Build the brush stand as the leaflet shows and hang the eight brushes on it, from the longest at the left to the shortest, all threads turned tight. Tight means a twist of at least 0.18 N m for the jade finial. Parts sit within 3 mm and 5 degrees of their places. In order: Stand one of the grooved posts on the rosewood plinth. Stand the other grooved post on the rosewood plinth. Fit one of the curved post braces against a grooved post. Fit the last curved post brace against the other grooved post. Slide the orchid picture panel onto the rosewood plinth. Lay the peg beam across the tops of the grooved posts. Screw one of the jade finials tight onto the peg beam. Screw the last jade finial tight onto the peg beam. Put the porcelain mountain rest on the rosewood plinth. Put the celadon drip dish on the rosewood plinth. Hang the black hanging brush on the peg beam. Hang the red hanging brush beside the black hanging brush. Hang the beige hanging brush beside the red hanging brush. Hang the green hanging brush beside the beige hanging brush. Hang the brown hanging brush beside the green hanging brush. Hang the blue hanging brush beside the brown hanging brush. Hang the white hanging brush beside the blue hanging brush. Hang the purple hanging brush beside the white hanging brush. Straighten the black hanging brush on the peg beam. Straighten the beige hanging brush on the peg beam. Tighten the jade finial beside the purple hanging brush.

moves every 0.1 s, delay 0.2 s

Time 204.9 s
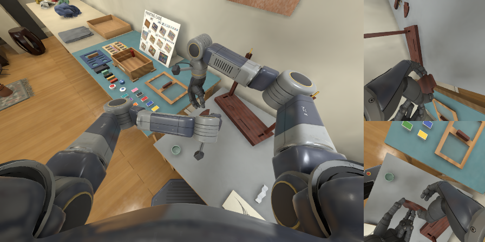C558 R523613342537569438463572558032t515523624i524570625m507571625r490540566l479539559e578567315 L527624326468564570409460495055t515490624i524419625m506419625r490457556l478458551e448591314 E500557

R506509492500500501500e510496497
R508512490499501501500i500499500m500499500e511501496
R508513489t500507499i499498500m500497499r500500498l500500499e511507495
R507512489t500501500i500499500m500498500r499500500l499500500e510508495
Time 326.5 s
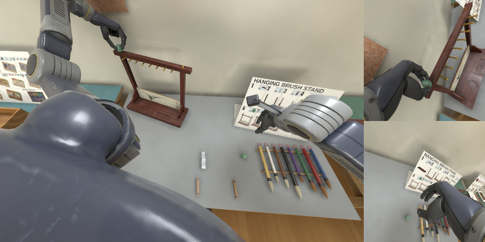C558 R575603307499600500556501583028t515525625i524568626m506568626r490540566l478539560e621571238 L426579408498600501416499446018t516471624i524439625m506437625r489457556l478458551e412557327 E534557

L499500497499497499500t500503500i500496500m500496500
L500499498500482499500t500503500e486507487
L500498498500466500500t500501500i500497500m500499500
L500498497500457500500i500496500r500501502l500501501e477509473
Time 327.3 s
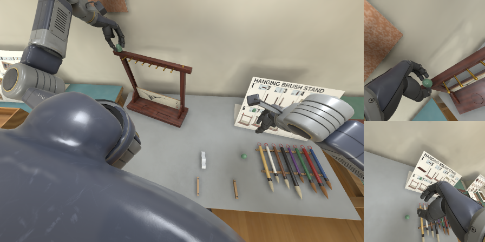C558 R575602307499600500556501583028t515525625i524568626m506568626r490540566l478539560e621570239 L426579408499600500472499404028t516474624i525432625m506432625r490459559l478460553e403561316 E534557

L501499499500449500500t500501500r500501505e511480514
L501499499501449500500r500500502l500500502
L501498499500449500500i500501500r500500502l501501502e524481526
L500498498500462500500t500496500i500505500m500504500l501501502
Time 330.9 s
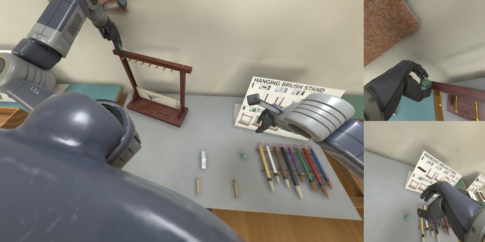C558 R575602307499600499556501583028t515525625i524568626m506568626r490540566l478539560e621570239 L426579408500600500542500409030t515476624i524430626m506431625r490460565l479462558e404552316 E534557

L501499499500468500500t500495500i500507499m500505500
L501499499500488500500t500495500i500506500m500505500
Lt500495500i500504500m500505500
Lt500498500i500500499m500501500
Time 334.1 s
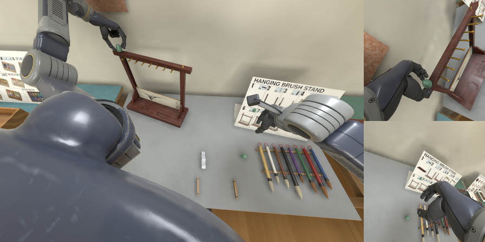C558 R575602307499600499556501583028t515525625i524568626m506568626r490540566l478539560e621571238 L426579407500600500422500437029t515475625i524431625m506432626r490460564l479461557e411557325 E534557

L501499498501451500500
L501499498501450500500e491487486
L502498499500450499500
L501499499500449499500
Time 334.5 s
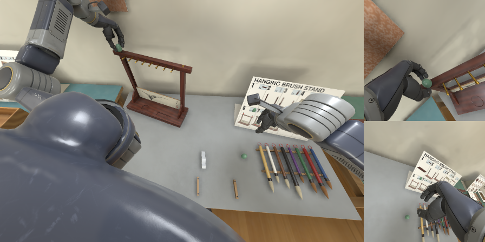C558 R575602307499600499556501583028t515525625i524568626m506568626r490540566l478539560e621571238 L426579407499600500489500401029t515475625i524431625m506432626r490460566l479461559e401557312 E534557

L501499499501449500500e514477516
L501498499501449500500
L501498499500453500500t500495500i500504500m500505500
L500498499500470500500t500494500i500505500m500506500
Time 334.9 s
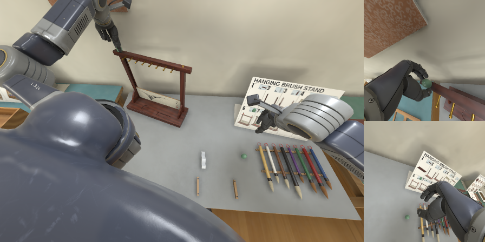C558 R575602307499600499556501583028t515525625i524568626m506568626r490540566l478539560e621570238 L426579408499600500553501415029t515475625i524431625m506432626r490460566l479461559e404550315 E534557

L500499498t500494500i500505500m500506500
Lt500499500i500505500m500501500
Li500505500m500500499
Lt500494498i500501499m500504498
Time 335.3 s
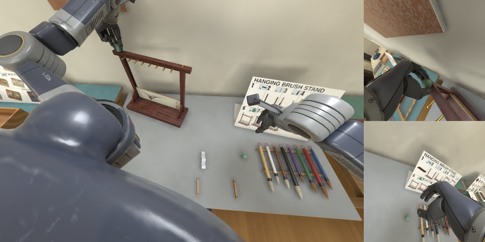C558 R575602307499600499556501583028t515525625i524568626m506568626r490540566l478539560e621570238 L426579408499600501579501439021t515472625i524437626m506436626r490460566l479461559e410546323 E534557

Lt501488497i499503499m500507498r500500498l500500499
Lt501485496i499504498m500507498r500500497l501500497
L501499498500503500500r500500497
L500499498500521500500i499505498m499507497r500500497l501499497e488503487
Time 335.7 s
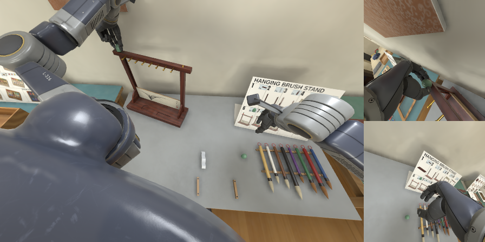C558 R575602307499600499556501583028t515525625i524568626m506568626r490540566l478539560e621570238 L426579408499600500579501439019t515471625i524437625m507437626r490460564l479461558e410546323 E534557

L500499498500540500500i499506498m499508497r500500497
L499499497500549500500t500486496r500500497l500500498e478517475
L500499498500551499500t500484496i499507498m500508497r500500497l500500498
L500499499500551499500t500483495i499508498m500509497l500500498
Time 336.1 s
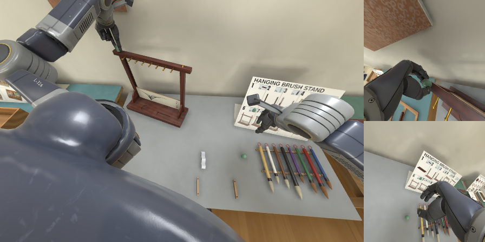C558 R575602307499600499556501583028t515525625i524568626m506568626r490540566l478539560e621571238 L426579407499600500549500413018t516470625i524437625m506437625r490460561l479460555e405549318 E534557

L501499499501551500500r500499498l500499498e498518500
L500499499501550500500l500499498
L500499499501550500500r500499498
L500499499500548500500
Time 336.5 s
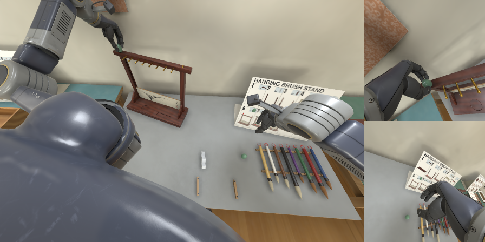C558 R575603307499600499556501583028t515525625i524568626m506568626r490540566l478539560e621571238 L426580407499600500475499403018t516470625i524438625m506437626r490460558l479460552e401557313 E534557

L501499498500545500500t499485496i499507498m500508497r499499499l500499499
L501499498501531500500t500493498i499503499m500504498
L501499498501513500500t500501500i500499500m500499500r500500501l500500501
L499499498500503501500t500502500i500498500m500498500l500501501
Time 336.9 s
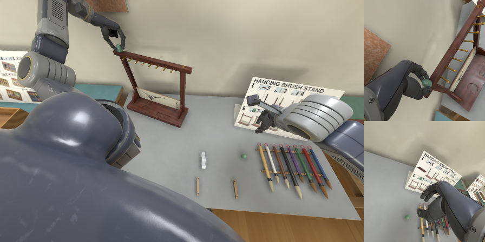C558 R575603307499600499556501583028t515525625i524568626m506568626r490540566l478539560e621571238 L426580407500600500418500443018t516471625i524438625m506437626r490458556l478458551e411557325 E534557

Lt500502500i500497500m500497500
L500499498500487500500t500503500i500496500m500496500e489502489
L500500499500470500500t499504500i500496500m500495500r500500502l500500502
L500500498500459500500t499502500m500497500r500502503l500500503
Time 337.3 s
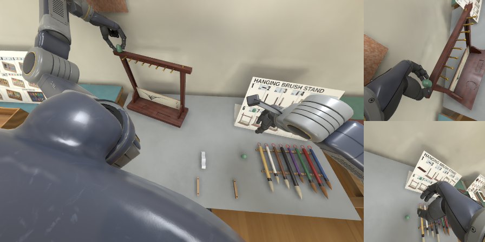C558 R575602307499600500556501583028t515525625i524568626m506568626r490540566l478539560e621571238 L426579408500600500417500444024t516473625i524435625m506434626r490459557l478459552e412556326 E534557

L500498497501454500500r500501506l501501503
L501498498501451500500l501502503e486493478
L502499499501449500500l501502503
L502499499500449499500r500500502
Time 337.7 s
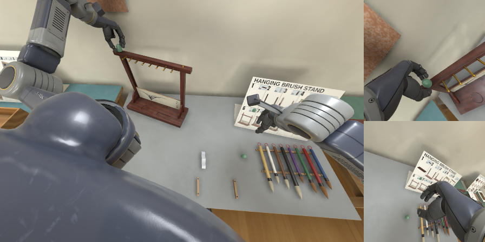C558 R575602307499600499556501583028t515525625i524568626m506568626r490540566l478539560e621571238 L426580407499600500466500406030t516476625i524431625m506431626r490460562l478460555e403559315 E534557

L501498499501450499500r500500502l500500502e509477510
L500499499501450500500
L500499499500449500500e523479525
L500498499500457499500t500493500i500505500m500506500l500499501
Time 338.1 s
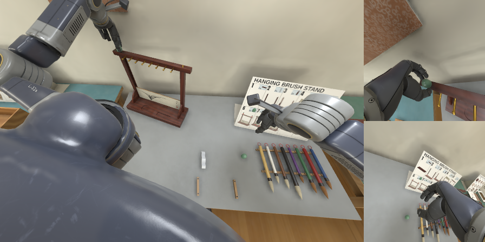C558 R575602307499600499556501583028t515525625i524568626m506568626r490540566l478539560e621571239 L426580408499600500549501413030t515476625i524431625m506431626r490460565l479462558e404549316 E534557

L501498498500477500500
L500499498500493500500t500494500i500505500m500506500
Lt500499499i500505500m500501499
L500499498t500495498i499502499m500503498
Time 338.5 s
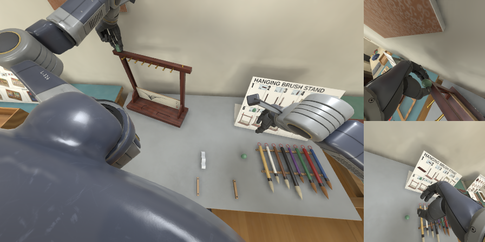C558 R575602307499600499556501583028t515525625i524568626m506568626r490540566l478539560e621570238 L426579408500600501579501439021t515471625i524436626m506435626r490460566l478461559e410545322 E534557

Lt501488497i499503499m500505498r500500499l501500499
Lt501485496i499504498m500506498r500500497l501500497
hold
L501499498500508500500t501488497r500500497l500500497
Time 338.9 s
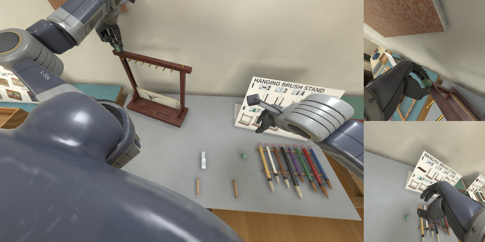C558 R575602307499600499556501583028t515525625i524568626m506568626r490540566l478539560e621570238 L426579408500600501579500439019t515470625i524436625m506436625r490460565l479461559e410545322 E534557

L500499498500527500500i499505499m499507498r500500497
L499499498500543500500t500488497l500500498e478513476
L499499497500550500500t499486496i499506498r500500497l501499498
L500499498500551500500t499485495i499507498m500507497l501499498
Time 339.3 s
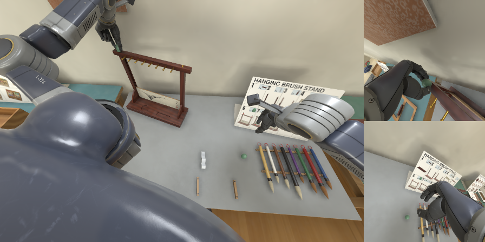C558 R575602307499600499556501583028t515525625i524568626m506568626r490540566l478539560e621571238 L426579408500600500552500415019t517470625i524436625m506436626r491460561l479460555e404548316 E534557

L500499499500549500500t499483495m500508497r500499497l500499498e493521492
L501499499501548500500i499507498l500500498
L501499499501549500500t499484495l500499498
L500499499500550500500r499499499l500499499
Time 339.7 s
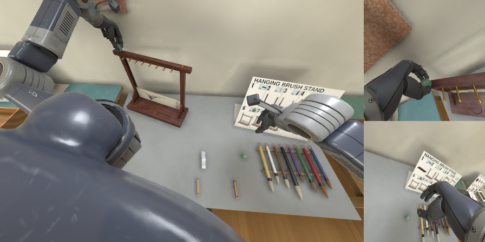C558 R575602307499600499556501583028t515525625i524568626m506568626r490540566l478539560e621570239 L426579408499600500489500401018t516469624i524437625m506436626r491460558l479459553e401555312 E534557

L500499499500548500500e521494528
L501499498500543500500t499487496i499506498m500507497
L501499498501528500500t499495499i500502499m500503499
Lt500501500i500499500m500499500r501501500
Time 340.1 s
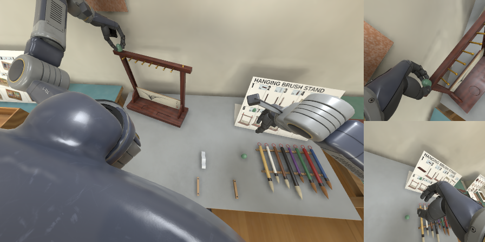C558 R575602307499600499556501583028t515525625i524568626m506568626r490540566l478539560e621571238 L426579408500600500426500432018t516469624i524437625m506436626r490459557l479458551e407558320 E534557

L499499498500502501500t500502500i500498500m500498500
Lt500503500i500497500m500497500
Lt500503500i500496500m500496500
Lt500503500i500497500r500500501
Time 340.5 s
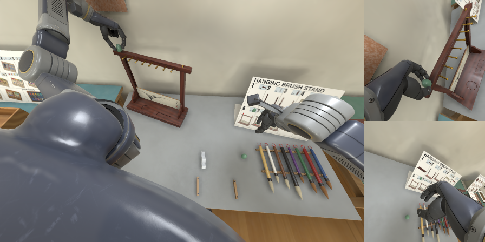C558 R575602307499600500556501583028t515525625i524568626m506568626r490540566l478539560e621571238 L426579408500600500416500446023t516472625i524435625m505434626r491460557l479458551e412555326 E534557

Lr500501502l500501502
Lt499501500r499499504l500502503
Lm501500500r499500504l500502505
L500498498500498499500r500501503
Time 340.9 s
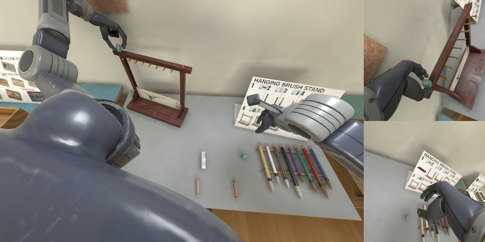C558 R575602307499600499556501583028t515525625i524568626m506568626r490540566l478539560e621571238 L426580408499600500416500446029t516475625i524432625m505431626r491460558l478459552e412555326 E534557

L500498498500484499500r500502503l500500503
L500499498500468500500r500500502
L500499497500460500500r500500502l500500502e477508471
L501498498500456500500
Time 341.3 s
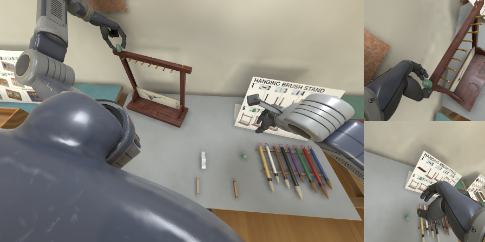C558 R575602307499600499556501583028t515525625i524568626m506568626r490540566l478539560e621571238 L426579407500600500431500427029t516475625i524432625m506431626r490461563l478461557e407558320 E534557

L501499498500453500500r500500502
L501499499501452500500l501500501e494483489
L501499499501451499500r500499502
L501499499500450499500
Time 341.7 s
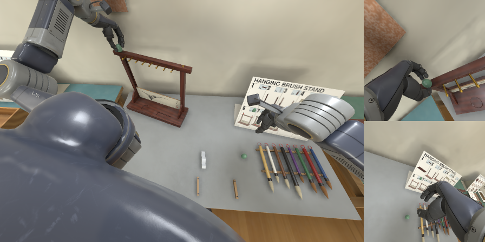C558 R575602307499600499556501583028t515525625i524568626m506568626r490540566l478539560e621571239 L426579407499600499484499401029t516475625i524432625m506431626r490461565l478461559e401557313 E534557

L501499499500450500500e517475519
L501498499500449500500
L500498499500455500500t499494500i500504501m500506500
L501498498500475500500
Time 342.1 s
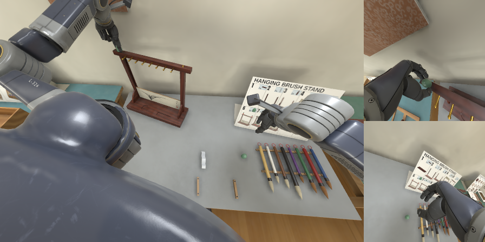C558 R575602307499600499556501583028t515525625i524568626m506568626r490540566l478539560e621571239 L426579408500600500556500417029t516475625i524432625m506431626r490460566l479461559e404547315 E534557

L501499498500492500500t500494500i500505500m500506500
Lt500499499i500507499m500501499
L500499498i500507499
Lt501493498i499502499m500504498r500500499
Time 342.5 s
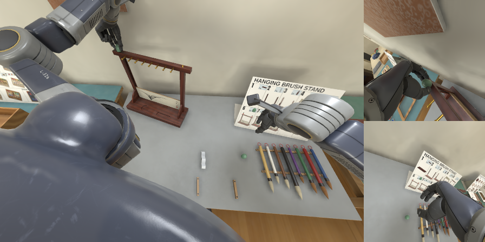C558 R575602307499600499556501583028t515525625i524568626m506568626r490540566l478539560e621570238 L426579407500600500580500439020t515471625i524436626m507435626r490460566l479461559e410544322 E534557

Lt501486497i498503499m500506498r500500497l500500498
hold
L500499498500506500500t501487497i499505498m499506498r500500497l501500497
L500499498500525500500i499506498m499507498r500500497
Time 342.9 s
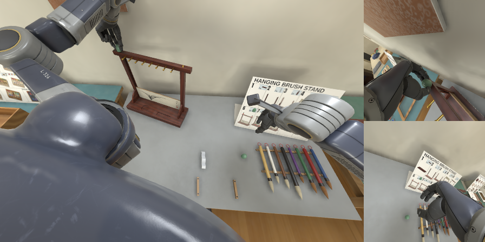C558 R575602307499600499556501583028t515525625i524568626m506568626r490540566l478539560e621570238 L426579408500600500579500439019t515470624i524437626m507436625r491460564l479461558e411544322 E534557

L500499498500543500500l501500498
L499499498500550500500t501486496i499507498m500507498r500500497l500500498
L500499498501550499500t500484495i499508498m500508497l500500498e485523484
L500499499501550499500t500483495r499500497l500500498
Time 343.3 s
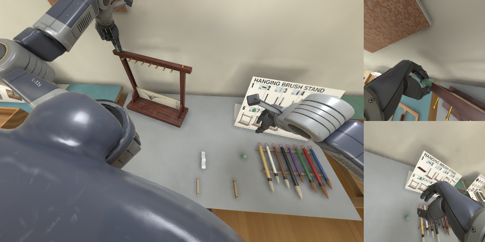C558 R575602307499600499556501583028t515525625i524568626m506568626r490540566l478539560e621570239 L426579408500600499546499411018t516470625i524437625m506437625r491460561l480461556e405548317 E534557

L500499499501551500500l500499498
Re500499500 L501499499501551500500i499508497m500508497r500499498l500499498e507513511
L501499498500550500500
L500499498500547500500
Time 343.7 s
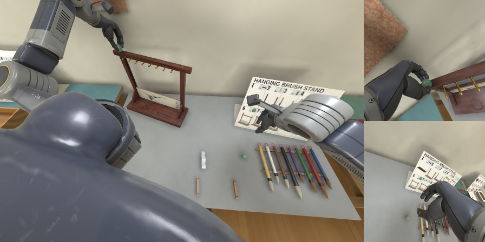C558 R575602307499600499556501583028t515525625i524568626m506568626r490540566l478539560e621571238 L426580408500600500472500404018t516470624i524437626m506437625r490460558l479460553e401558313 E534557

L501499499501543500500t499487496i499506498m500507497r500499499l500499499
L501499498501528500500t500495499i499502500m500503499
L500499498501511500500t500501500i500499500m500499500r500501500l500500501
Lt500502500i500498500m500498500r500501501l500501501
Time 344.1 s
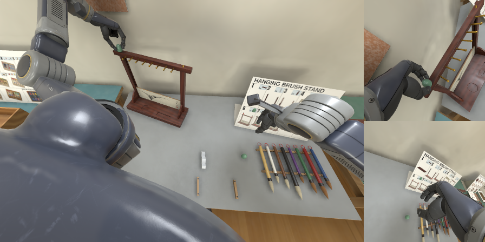C558 R575602307499600499556501583028t515525625i524568626m506568626r490540566l478539560e621570238 L426579407500600500417500444018t516470625i524437625m506437625r491459557l478459551e411556325 E534557

L500499498500498500500t500503500i500497500m500497500
L500499498500484500500t500504500i500496500m500496500e487504487
L500499499500468501500r500500502l500500502
L500499498500458500500t499502500r499499505l500500503
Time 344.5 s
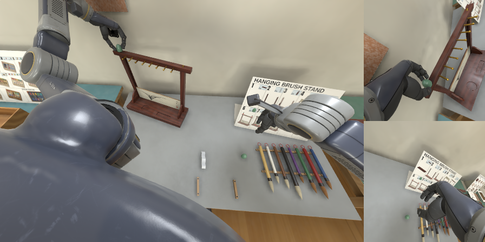C558 R575602307499600499556501583028t515525625i524568626m506568626r490540566l478539560e621570238 L426579408500600500422500438026t516474625i524433626m506433625r491460558l478460552e409557323 E534557

L501498497500452500500r499500504l500501503e482499475
L501499498500450500500t499500500r500501503l500500502
L501499499501451499500r500501503l500500502
L501499499501452499500e502479500
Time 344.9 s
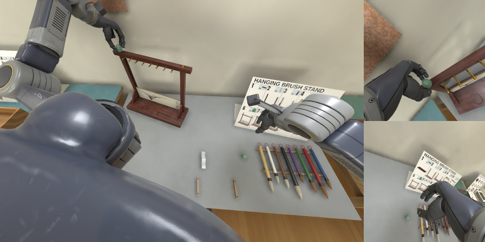C558 R575602307499600500556501583028t515525625i524568626m506568626r490540566l478539560e622570238 L426580407499600499470499404029t515476625i524432626m506431625r490460562l478460556e402558314 E534557

L501499499500451500500l501500502
L501499499500450500500r500499501e518477521
L501498499500449500500r500499501
L500498499500458500500t500493500i500506500m500505500r500499501l500501502
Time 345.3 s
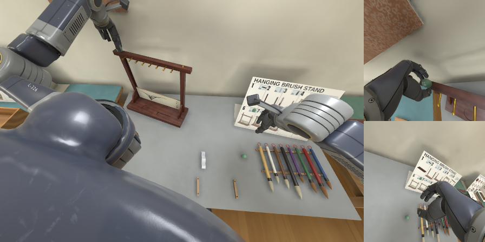C558 R575602307499600499556501583028t515525625i524568626m506568626r490540566l478539560e621570238 L426580408500600500542500409029t515476625i524432626m506431625r490461565l478460558e402550314 E534557

L500498498500479500500
L500499498500494500500t500494500i500506500m500505500
Lt500498499i499502499m500501499
Lt501492498i499503499m500503499l501500499
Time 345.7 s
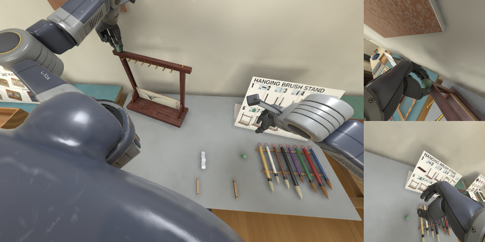C558 R575602307499600499556501583028t515525625i524568626m506568626r490540566l478539560e621570238 L426579407500600500579500439021t515472625i524436626m506435626r490460566l478461560e410545322 E534557

Lt501486495i499505498m500506497r500500497l501500497
Lt502482495i499508498m500508497
Lr500500497l501500497
L500499498500510500500r500500497l501500497
